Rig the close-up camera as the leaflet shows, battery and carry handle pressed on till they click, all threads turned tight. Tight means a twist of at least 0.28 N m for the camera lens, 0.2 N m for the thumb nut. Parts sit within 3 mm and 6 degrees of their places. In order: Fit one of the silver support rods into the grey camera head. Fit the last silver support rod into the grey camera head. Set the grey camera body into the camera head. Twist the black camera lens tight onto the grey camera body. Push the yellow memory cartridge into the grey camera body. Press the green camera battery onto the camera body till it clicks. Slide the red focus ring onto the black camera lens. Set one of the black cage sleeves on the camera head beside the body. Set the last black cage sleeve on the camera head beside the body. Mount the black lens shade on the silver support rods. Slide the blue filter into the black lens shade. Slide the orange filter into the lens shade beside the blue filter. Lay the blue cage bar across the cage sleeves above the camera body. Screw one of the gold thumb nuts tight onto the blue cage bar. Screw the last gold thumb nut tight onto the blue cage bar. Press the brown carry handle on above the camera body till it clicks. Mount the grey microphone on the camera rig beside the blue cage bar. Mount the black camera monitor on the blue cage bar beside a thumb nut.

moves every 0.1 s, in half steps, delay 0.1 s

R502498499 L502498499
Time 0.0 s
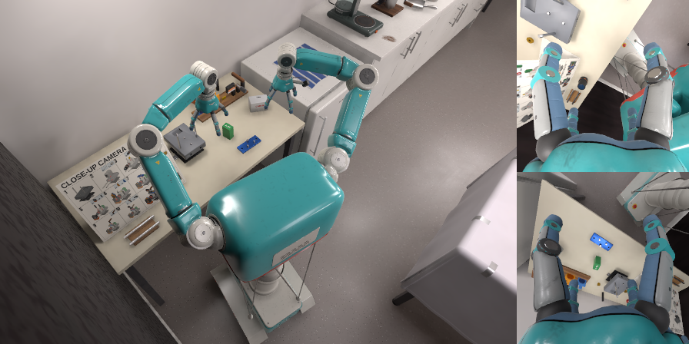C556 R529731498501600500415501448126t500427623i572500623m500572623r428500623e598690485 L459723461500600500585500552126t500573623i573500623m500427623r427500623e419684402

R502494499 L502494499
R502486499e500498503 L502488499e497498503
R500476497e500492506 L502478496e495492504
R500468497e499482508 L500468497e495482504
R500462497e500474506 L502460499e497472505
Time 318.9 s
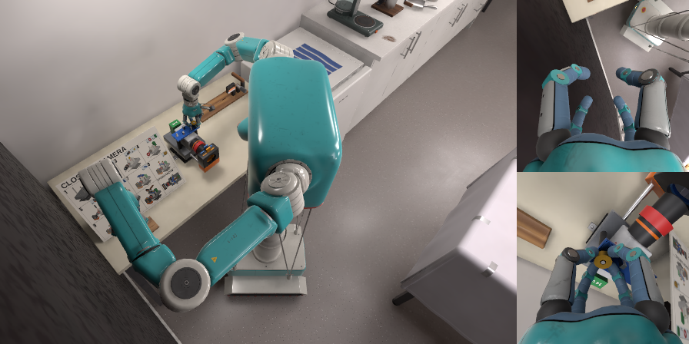C556 R435770500497600503421499439022t500482624i518500624m500518624r482500624e483708553 L416700346500600500529500596053t500533623i533500623m500467623r467500623e464665295

Rt500527483i466500474m500466474r536500472
Rt500528481i464500471m500464471r538500469
hold
hold
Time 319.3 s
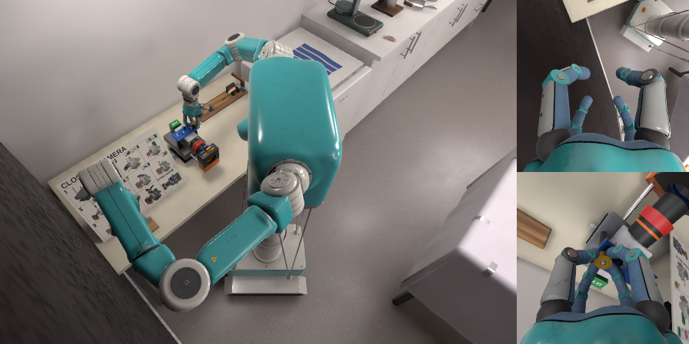C556 R435770500497600503421499439018t500485623i516500622m500516622r485500623e483708553 L416700346500600500529500596053t500533623i533500623m500467623r467500623e464665295

Rr536500470
hold
R501494499500514500500
R501494499499542501500
R501494499497562503500
R501494499497570503500
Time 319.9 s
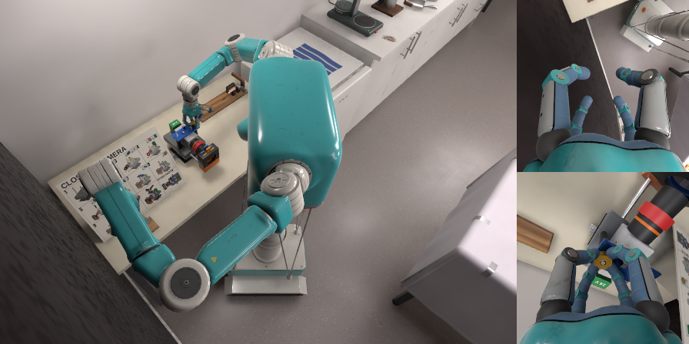C556 R435770500497600503413499451017t500485622i516500622m500516622r485500623e484709553 L416700346500600500529500596053t500533623i533500623m500467623r467500623e464665295

R501496499497572503500
R501496499499572501500
R501496499499558501500
R500496500499530501500
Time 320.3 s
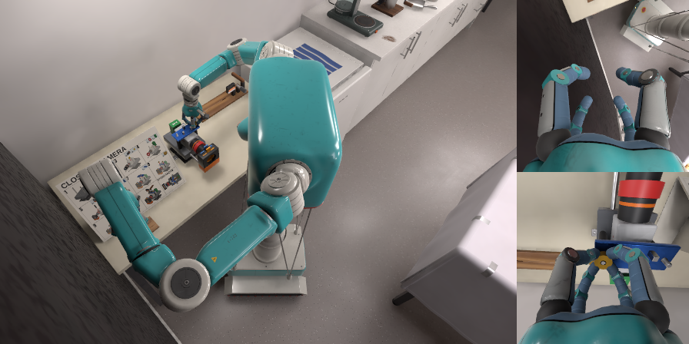C556 R435770500497600503400497499017t500485622i516500622m500516622r485500623e486713552 L416700346500600500529500596053t500533623i533500623m500467623r467500623e464665295

R500496500
Rt500525483m500464471 L501498499
hold
Rt500496499i495500496m500494496r507500495
Rt500488499i507500499m500507499r493500499
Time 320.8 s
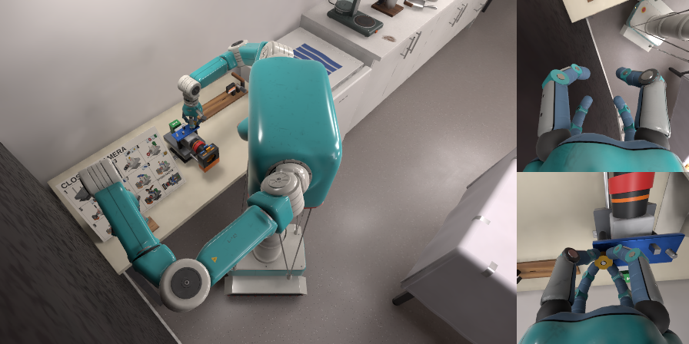C556 R435770500496600502401496510018t500486622i515500622m500517623r485500623e487714551 L416700346500600500529500596053t500533623i533500623m500467623r467500623e464665295

Rt500488498r493500499
Rt500490500i507500499m500507499r493500499
Rt500501501i510500500m500504500r495500500
Rt500506501i513500502m500500501r499500501
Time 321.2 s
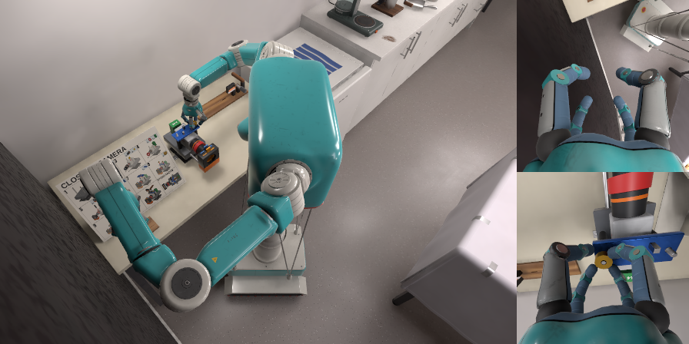C556 R435770500496600502401496512036t500474621i519500620m500523622r478500622e487714551 L416700346500600500529500596053t500533623i533500623m500467623r467500623e464665295

Rt500507501i513500504m500497501r501500501
Ri509500504m500497501r502500501
Ri504500503
Rt500501500i501500503
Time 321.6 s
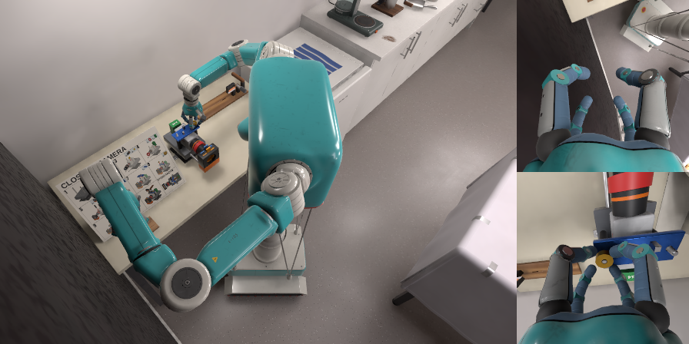C556 R435769501496600503401496513029t500480622i522500620m500522623r477500623e487714551 L417700346500600500529500596053t500533623i533500623m500467623r467500623e464665295

Ri499500502r501500500
Ri499500502
Ri501500503
R500488500t500490501i513500502m500508500r492500500
R500466500i515500502
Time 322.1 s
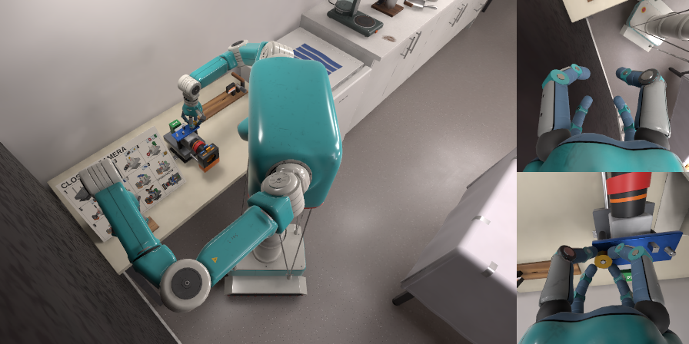C556 R435769500496600502401496513027t500481622i518500622m500521623r478500623e487714551 L416700346500600500529500596053t500533623i533500623m500467623r467500623e464665295

R497452506501488499500i515500501
R490450519501468499500t500497500i508500500
R482462533500448500500i501500500
R474484544500438500500i497500500
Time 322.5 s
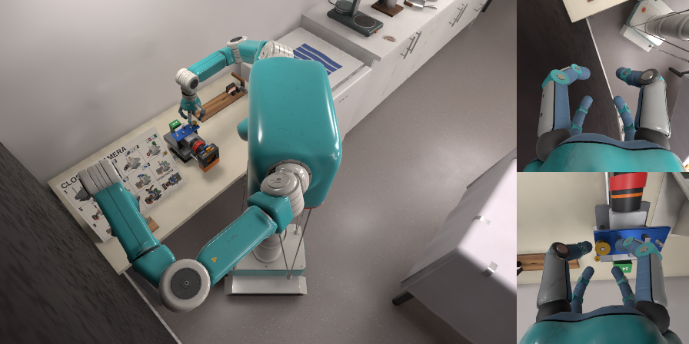C556 R433760503496600502400496497045t500471623i533500623m500529623r471500623e485707555 L416700346500600500529500596053t500533623i533500623m500467623r467500623e464665295

R471502547499434499500
R473508543499432499500
R474510539500432500500
R477512536500432500500i499500500
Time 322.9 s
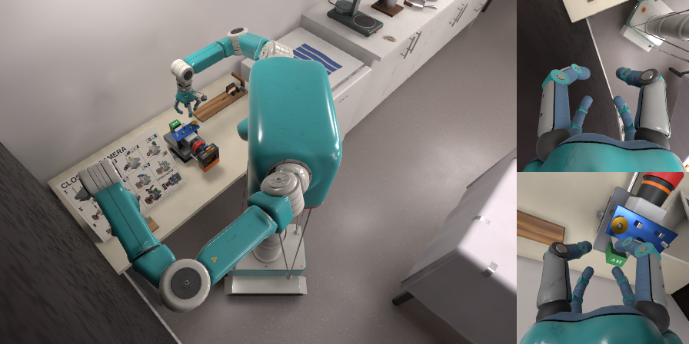C556 R427761512497600500413497451045t500471623i530500623m500529623r470500623e485702557 L416700346500600500529500596053t500533623i533500623m500467623r467500623e464665295

R478514534500430500500
R479516533500432500500
R481518532501432501500
R481518529501432501500
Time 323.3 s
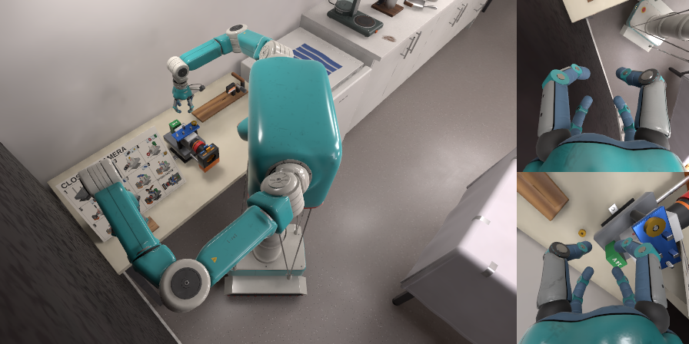C556 R423764518498600499442498418045t500471623i530500623m500529623r470500623e484700557 L416700346500600500529500596053t500533623i533500623m500467623r467500623e464665295

R482520527500432500500
R484524526500432500500
R485526524501430501500
R486528523501430501500
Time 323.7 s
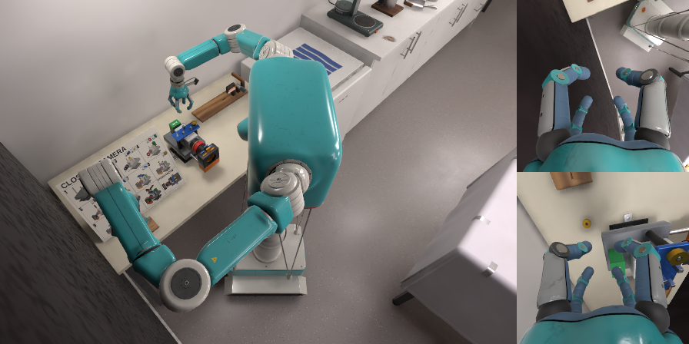C556 R418769525499600498489498401045t500471623i530500623m500529623r470500623e483700557 L416700346500600500529500596053t500533623i533500623m500467623r467500623e464665295

R486532520503432500500
R489534517503432500500
R490536516501432501500
R492538514500432500500
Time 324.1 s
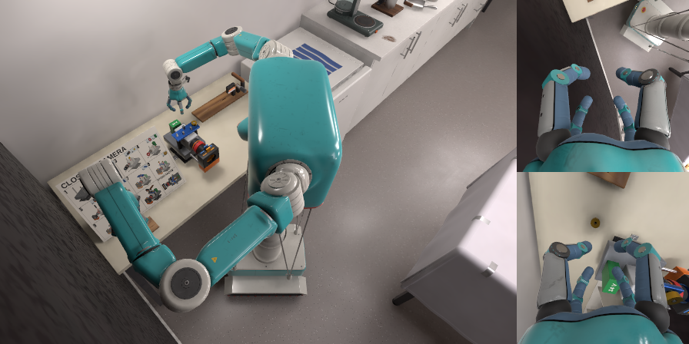C556 R415776529500600499538499408045t500471623i530500623m500529623r470500623e480702554 L416700346500600500529500596053t500533623i533500623m500467623r467500623e464665294

R493542513501432501500
R495546511501432501500
R495552509501432501500
R496558507501432501500
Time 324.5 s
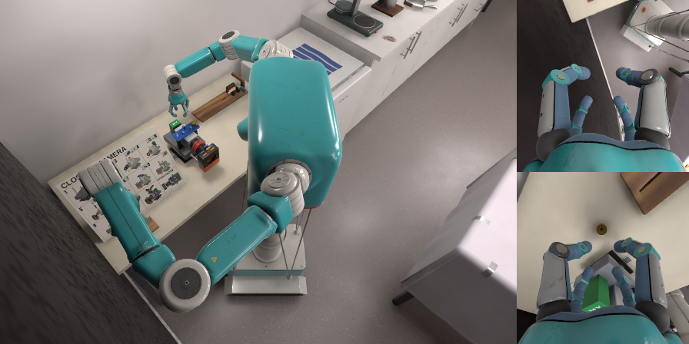C556 R414786532501600500578499437045t500471623i530500623m500529623r470500623e478705551 L416700346500600500529500596053t500533623i533500623m500467623r467500623e464665295

R497560506501444501500
R500558503501464501500
R501542501501482501500
R503520500
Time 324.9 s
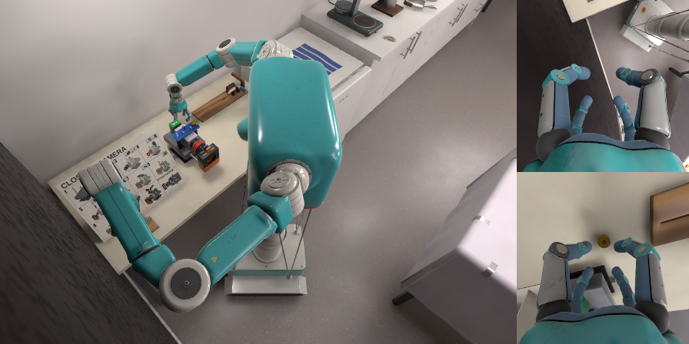C556 R413799533501600500596500472045t500471623i530500623m500529623r470500623e475711546 L416700346500600500529500596053t500533623i533500623m500467623r467500623e464665295

hold
hold
hold
R503510503
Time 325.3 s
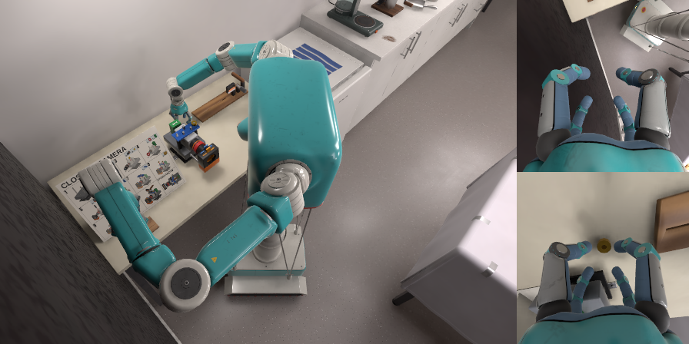C556 R413802533500600501597500475045t500471623i530500623m500529623r470500623e475713544 L416700346500600500529500596053t500533623i533500623m500467623r467500623e464665295

R504526504
R504532501
R503530500499502501500
R503528500
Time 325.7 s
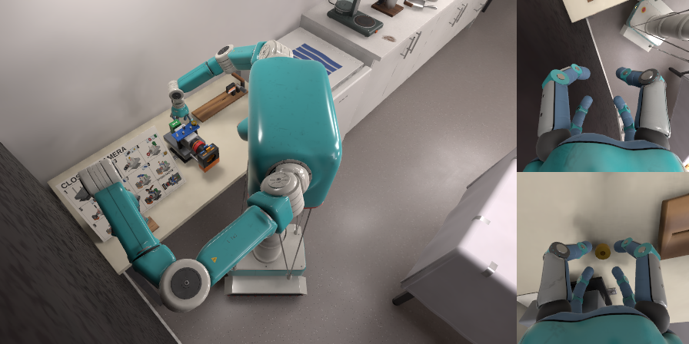C556 R413807534500600501597500475045t500471623i530500623m500529623r470500623e474715542 L416700346500600500529500596053t500533623i533500623m500467623r467500623e464665295

R503524500
R500512500
hold
hold
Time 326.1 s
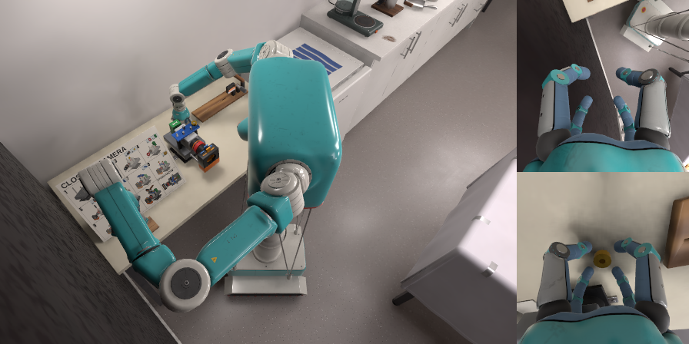C556 R413812533500600500597500474045t500471623i530500623m500529623r470500623e474718539 L416700346500600500529500596053t500533623i533500623m500467623r467500623e464665295

hold
Rt500504500i495500500m500496500r504500500
Rt500505500
R503498500t500505500i495500500m500496500r504500500
Rt500505500i494500500m500496500r504500500
Rt500505500i495500500m500496500r504500500
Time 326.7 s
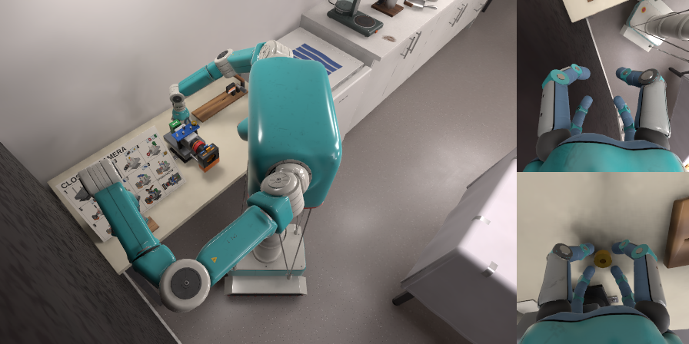C556 R413812533500600500597500474037t500475623i525500623m500526623r474500623e474718539 L416700346500600500529500596053t500533623i533500623m500467623r467500623e464665295

Rt500505500i494500500m500496500r504500500
Rt500505500i494500500m500496500r504500500
Rt500505500i494500500m500496500r504500500
Rt500505500i494500500m500495500r504500500
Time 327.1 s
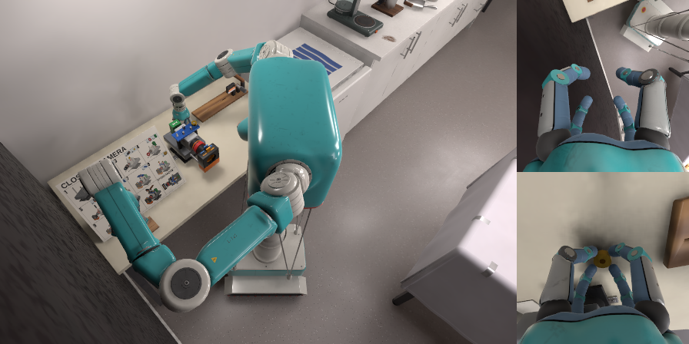C556 R413812534500600500597500474027t500481623i519500624m500522623r478500623e474718539 L416700346500600500529500596053t500533623i533500623m500467623r467500623e464665295

Rt500505500i494500499m500495500r505500500
Rt500500499i499500499m500499500r505500500
Rt500504497i493500496m500494497r505500497
Rt500510495i484500492m500485493r513500493
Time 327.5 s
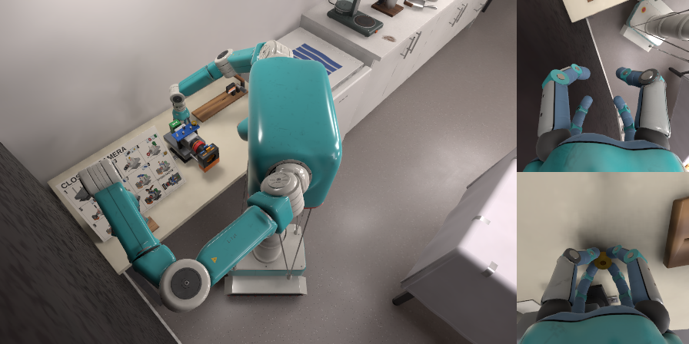C556 R413812534500600500597500474022t500484623i516500624m500519624r481500624e474718539 L416700346500600500529500596053t500533623i533500623m500467623r467500623e464665295

Rt500512494i482500490m500483491r515500491
Ri483500491m500484492r515500493
hold
hold
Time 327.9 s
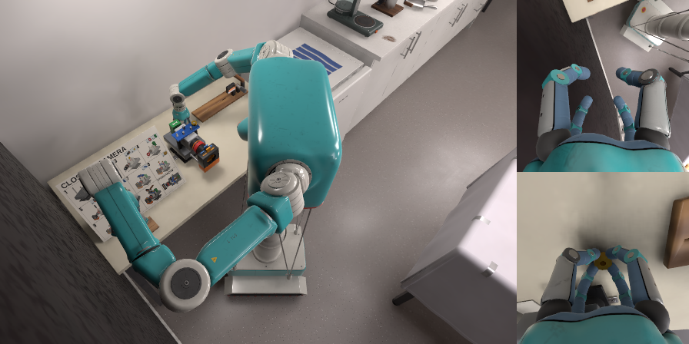C556 R413812534500600500597500474019t500485623i515500623m500518623r482500622e474718539 L416700346500600500529500596053t500533623i533500623m500467623r467500623e464665295

R500468500500498500500
R501438499500494500500e506462539
R501412496500490500500
R504398490500486500500
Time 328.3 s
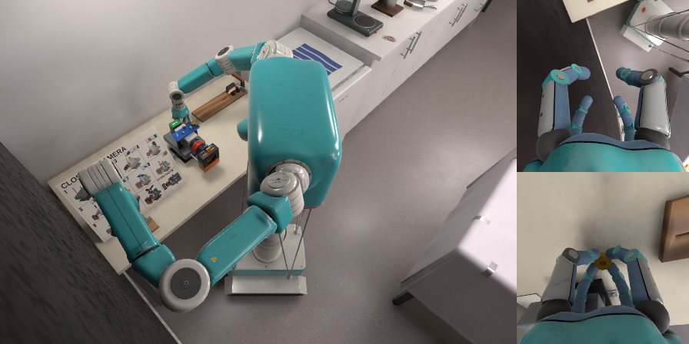C556 R413806533500600500597500476019t500485623i515500623m500518623r482500622e474714543 L416700346500600500529500596053t500533623i533500623m500467623r467500623e464665295

R502390480500484500500
R505392472500482500500t500511494i482500490m500484491r516500492
R506398462500478500500t500513493i480500489m500481490r518500490
R506402450500478500500t500514492i478500487m500479488r520500489
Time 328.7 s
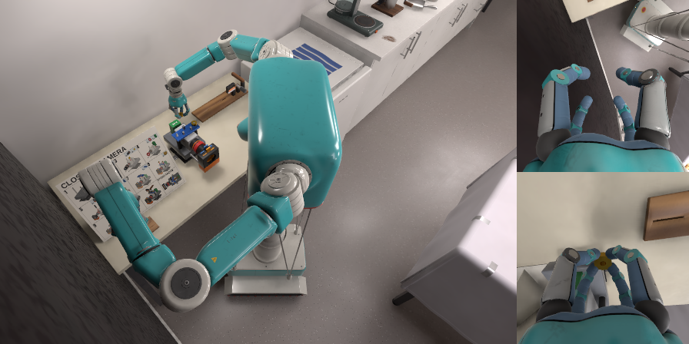C556 R414782529499600501599501489019t500485622i515500623m500518622r482500622e477700553 L416700346500600500529500596053t500533623i533500623m500467623r467500623e464665295

R507412435499478499500t500515492i477500487r521500489
R508422422499476499500
R509438412499476499500
R511450405500478500500
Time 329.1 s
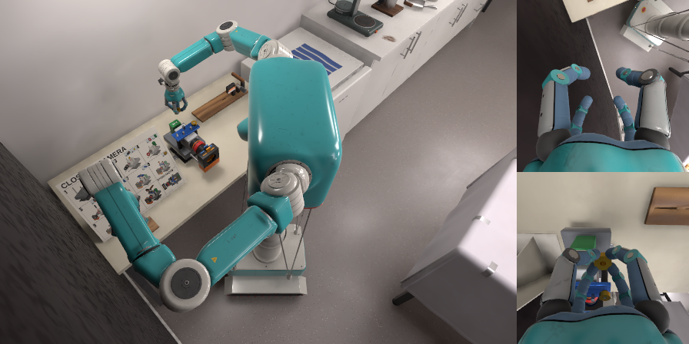C556 R415764514499600500600501506018t500486622i514500623m500518622r483500622e473694553 L416700346500600500529500596053t500533623i533500623m500467623r467500623e464665295

R511460399500480500500
R511470397500482500500
R509490404499484499500
R508508416499488499500
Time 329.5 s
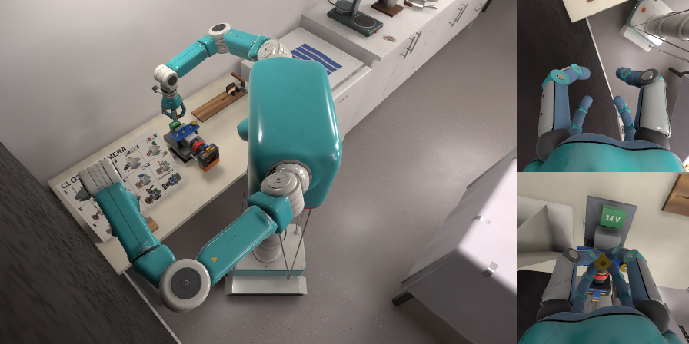C556 R417757495499600500598501519018t500486622i514500623m500518622r483500622e467695547 L416700346500600500529500596053t500533623i533500623m500467623r467500623e464665295

R506526448500492500500
R504534479
R503524497
hold
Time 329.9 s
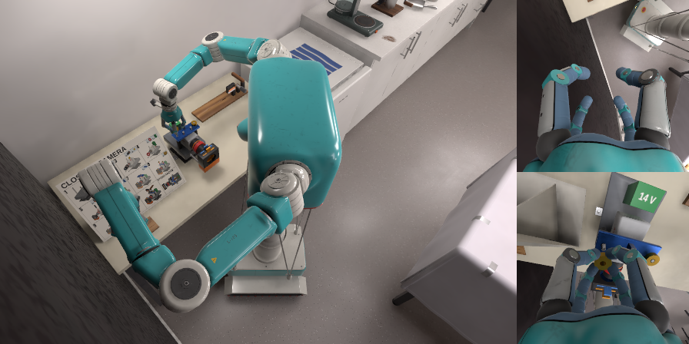C556 R418763483500600500597500526018t500486622i514500623m500518622r483500622e462700540 L416700346500600500529500596053t500533623i533500623m500467623r467500623e464665295

hold
hold
R499504501
R500510503500500497500
R500512503
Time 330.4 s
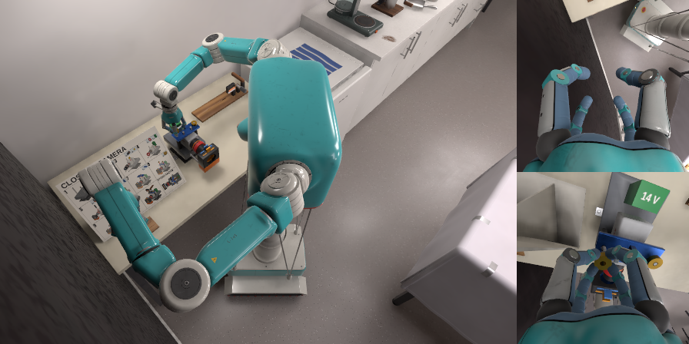C556 R417764483500600500597500526018t500486622i514500623m500518622r483500622e462701539 L416700346500600500529500596053t500533623i533500623m500467623r467500623e464665295

R501510501
R501510501
R501508501
R501504499
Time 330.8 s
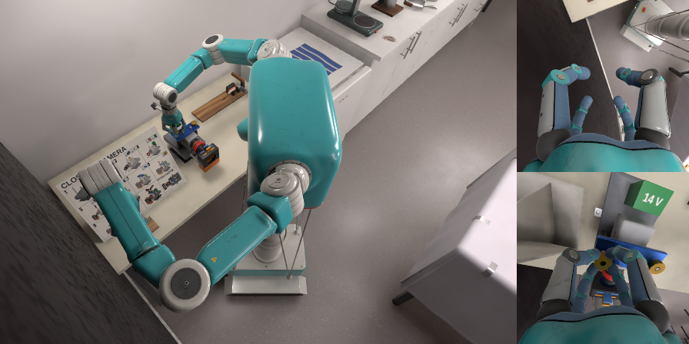C556 R417767484501600500597499526018t500486622i514500623m500518622r483500622e462702539 L416700346500600500529500596053t500533623i533500623m500467623r467500623e464665295

hold
hold
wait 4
R504496498
hold
